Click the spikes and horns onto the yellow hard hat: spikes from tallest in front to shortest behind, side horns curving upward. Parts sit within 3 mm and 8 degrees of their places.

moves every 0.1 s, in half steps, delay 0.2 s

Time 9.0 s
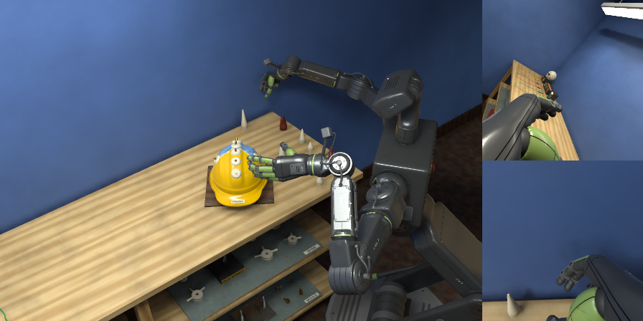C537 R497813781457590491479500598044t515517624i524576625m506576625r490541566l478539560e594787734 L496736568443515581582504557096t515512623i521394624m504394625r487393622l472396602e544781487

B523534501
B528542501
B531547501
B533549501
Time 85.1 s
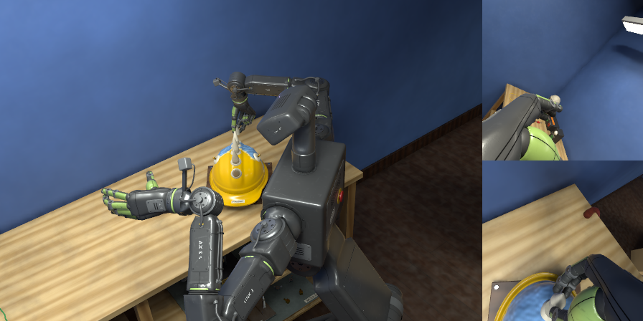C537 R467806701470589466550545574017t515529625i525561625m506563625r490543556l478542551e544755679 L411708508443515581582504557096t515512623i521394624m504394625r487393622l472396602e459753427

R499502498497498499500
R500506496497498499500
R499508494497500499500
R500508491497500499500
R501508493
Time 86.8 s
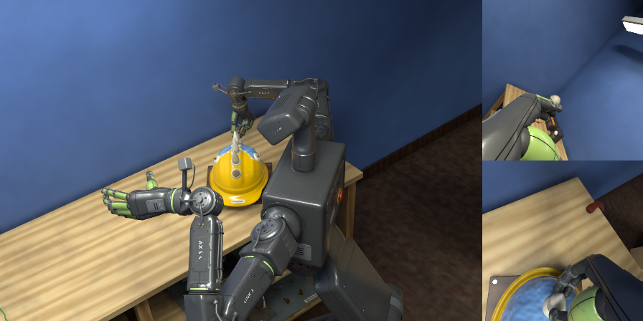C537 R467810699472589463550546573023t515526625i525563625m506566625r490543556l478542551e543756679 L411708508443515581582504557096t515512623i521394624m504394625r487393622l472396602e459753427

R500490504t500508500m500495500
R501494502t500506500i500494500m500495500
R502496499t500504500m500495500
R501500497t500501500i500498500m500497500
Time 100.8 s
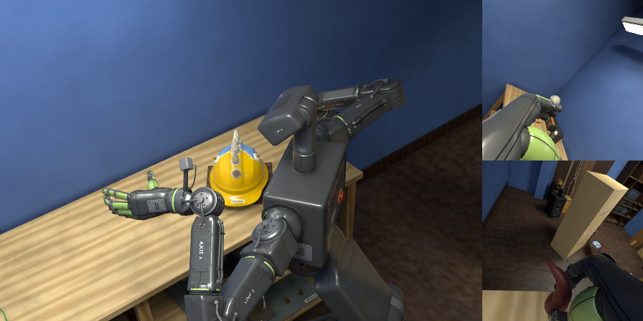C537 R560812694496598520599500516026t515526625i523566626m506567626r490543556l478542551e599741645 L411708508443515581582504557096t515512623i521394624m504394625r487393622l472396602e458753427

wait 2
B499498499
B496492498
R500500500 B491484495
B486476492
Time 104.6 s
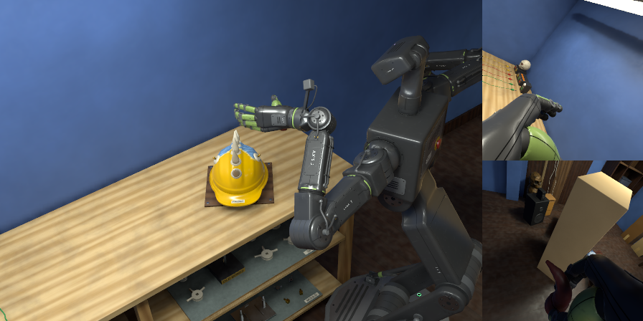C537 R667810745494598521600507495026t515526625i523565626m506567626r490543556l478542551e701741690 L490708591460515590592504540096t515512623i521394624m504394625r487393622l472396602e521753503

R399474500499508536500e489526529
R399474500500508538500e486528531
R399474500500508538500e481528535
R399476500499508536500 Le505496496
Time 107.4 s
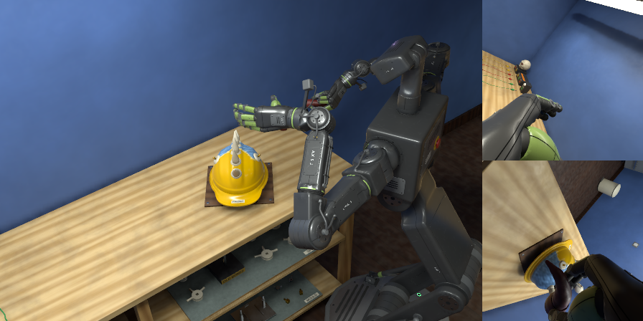C537 R544792715411535529485538409026t515526625i523565626m506567626r490543556l478542551e662755729 L490708591460515590592504540096t515512623i521394624m504394625r487393622l472396602e521753503

R466498474468514512500
R466498474468512512500
R467496476467512511500e468502512
R465496477467512511500
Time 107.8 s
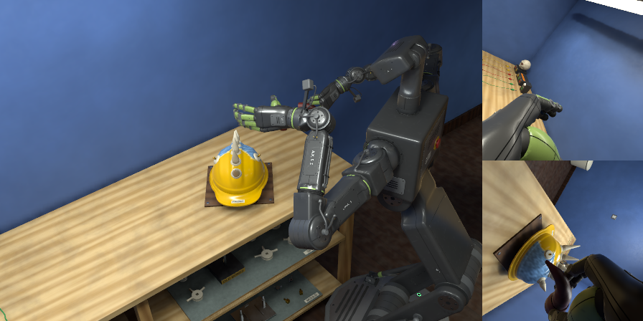C537 R536792709411535530473513404026t515526625i523565626m506567626r490543556l478542551e656758732 L490708591460515590592503540096t515512623i521394624m504394625r487393622l472396602e521753503

R463496473467514511500e458490513
R465500472467514511500e450480516 Le504500498
R466496474468514512500e451486514
R468500478467514511500i500494498m500493498 Le495506504
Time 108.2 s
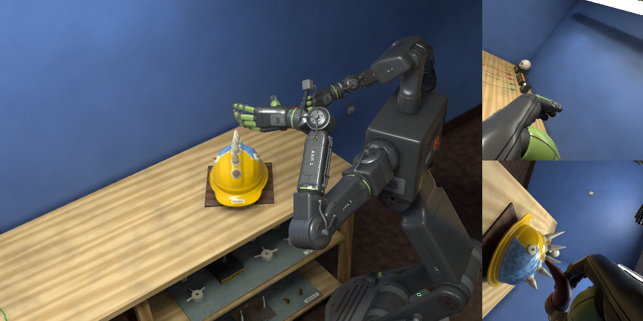C537 R527791703411536529464486408026t515526625i523565626m506567625r490543556l478542551e646755734 L490708591460515590591504540096t515512623i521394624m504394625r487393622l472396602e521752503

R468496479467512509500
R473498479467512509500
R478498481467512509500
R480498485466512507500
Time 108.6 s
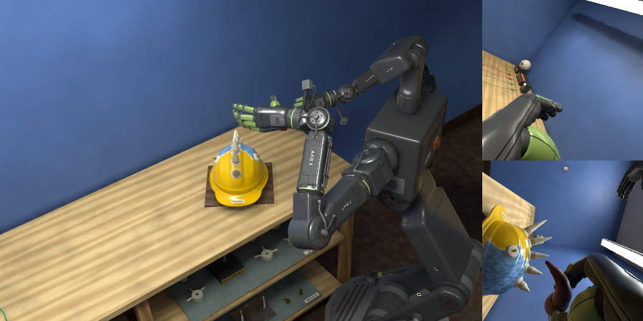C537 R520791698412537529457461419025t515526625i524565625m506567626r490543556l478542551e637757736 L489708591460515590592503540096t515512623i521394624m504394625r487393622l472396602e521753503

R483500488467510504500
R483500488467510504500
R485500487465510505500
R486500489465512505500e472520497
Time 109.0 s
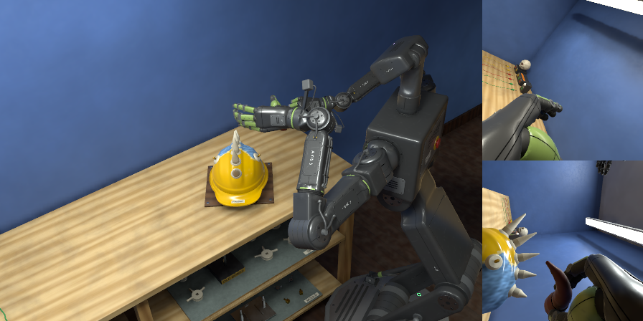C537 R515792695413541526452440436025t515526625i524565625m507567626r490543556l478542551e630762736 L489708591460515590592503540096t515512623i521394624m504394625r487393622l472396602e521753503

R486502489465512505500e470520496
R486500489465510505500e472522496 Le501496497
R486500489465510505500e473522495
R486500489468510506500e472524493
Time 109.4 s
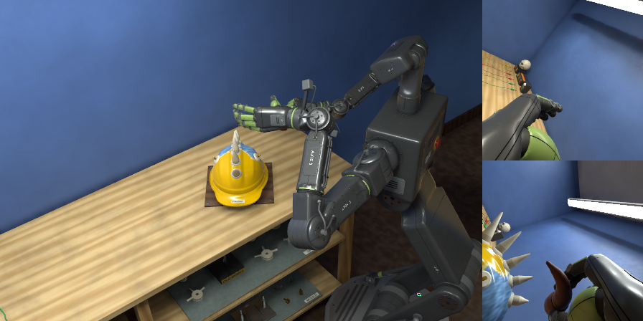C537 R511793692413545522450424459025t515526625i524565625m507567626r490543556l478542551e624767735 L489708591460515590592503540096t515512623i521394624m504394625r487393622l472396602e520753503

R486502489465510505500e472526491
R484502490465512505500e472526491
R484502490465512505500e471526489 Le494504505
R486500489465510505500e473526488
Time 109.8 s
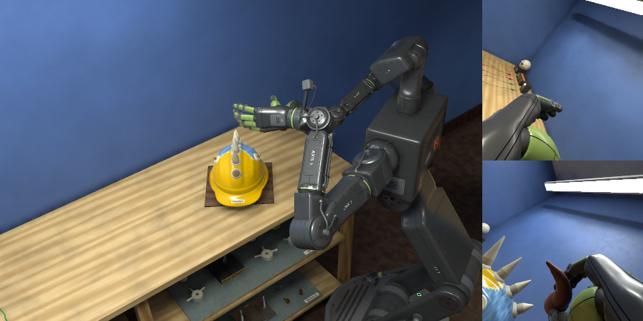C537 R508794690413547516450414485025t515526625i524565625m507567626r490543556l478542551e618772733 L489708591460515590592503540096t515512623i521394624m504394625r487393622l472396602e522752502

R488502488467510504500e474528488
R491504489469510503500e474526486
R495500494479508503500
hold
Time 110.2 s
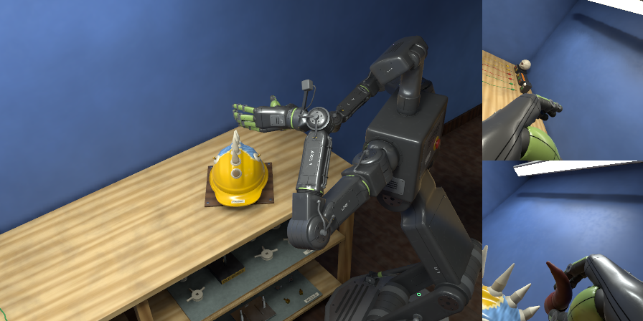C537 R504795688413548511453412509025t515526625i524565625m507567626r490543556l478542551e614777731 L489708591460515590592503540096t515512623i521394624m504394625r487393622l472396602e520753504

hold
Rt502513497
hold
hold
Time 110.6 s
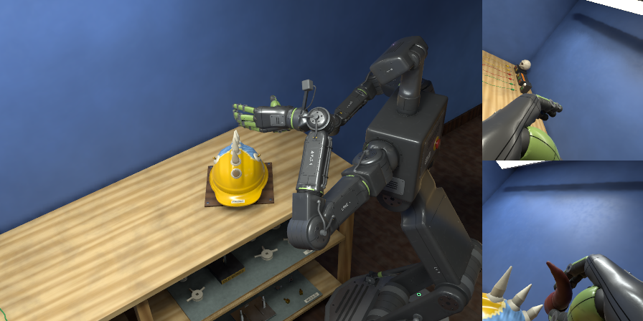C537 R503795687413548510454413519025t515526625i524565625m507567626r490543556l478542551e612779730 L489708591460515590592503540096t515512623i521394624m504394625r487393622l472396602e520753504

R504498500
R507498501
hold
hold
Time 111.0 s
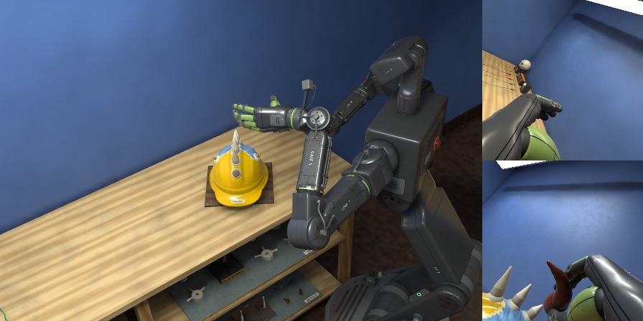C537 R503795687413548510454413518025t515526625i524565625m507567626r490543556l478542551e612779730 L489708591460515590592503540096t515512623i521394624m504394625r487393622l472396602e520753504

hold
R499502494486504502500
R497506488470510503500
R497510488465514501500
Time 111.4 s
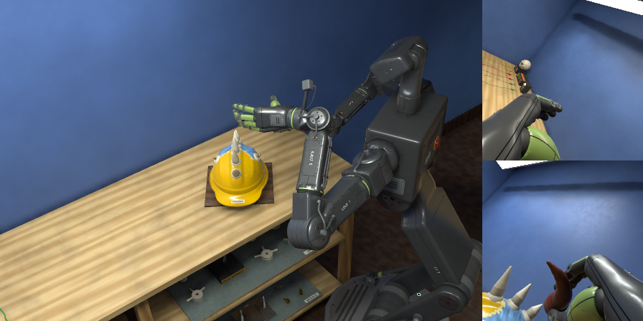C537 R504795687413548510454413518025t515526625i524565625m507567626r490543556l478542551e612779730 L489708591460515590592503540096t515512623i521394624m504394625r487393622l472396602e520753504

R499512487465514501500
R500512487466514503500e477528480
R501512488468516502500e477526480
R503514488467514500500e478528477
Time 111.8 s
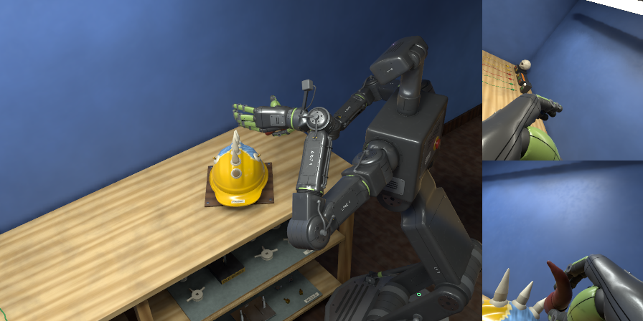C537 R503798684413550505458422546025t515526625i524565625m507567626r490543556l478542551e607787725 L489708591460515590592503540096t515512623i521394624m504394625r487393622l472396602e520753504

R502514486465514501500e480530476
R500512487466514503500e479530474
R501512488466514503500 Le503498497
R501514488467514500500
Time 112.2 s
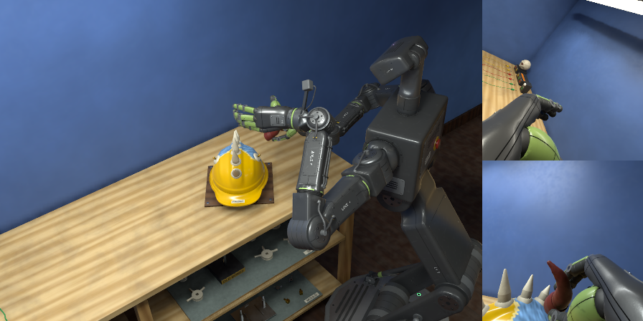C537 R503801681414550502464435566025t515526625i524565625m507567626r490543556l478542551e603791721 L489708591460515590592503540096t515512623i521394624m504394625r487393622l472396602e520753504

R500512487467516500500
R502512486466516503500
R501514488468514502500
R496518491471512500500
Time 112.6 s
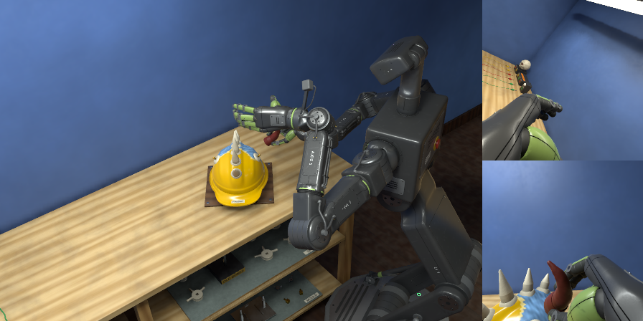C537 R502804677413550499474457587025t515526625i524565625m507567626r490543556l478542551e599800713 L489708591460515590592503540096t515512623i521394624m504394625r487393622l472396602e521753503

R490520492476510500500e485516476
R484520494481508502500e484510481
R483518497487506501500
R486516498
